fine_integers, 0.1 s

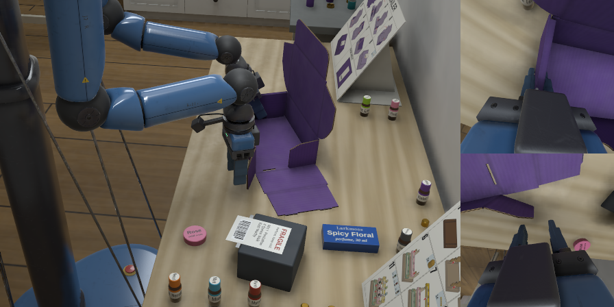R 357 -154 65, 0 0 -100, 4 -100 0, 45. L 492 159 24, 44 2 -90, 5 -100 0, 13. Base. Camera 123 -1149 851, 17 79 -58, 98 -20 2
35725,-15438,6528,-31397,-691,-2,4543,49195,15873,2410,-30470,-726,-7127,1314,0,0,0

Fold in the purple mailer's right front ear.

38890,-15383,2904,-31408,-691,12,4543,49357,15986,1766,-30376,-759,-7549,0,-10,0,3
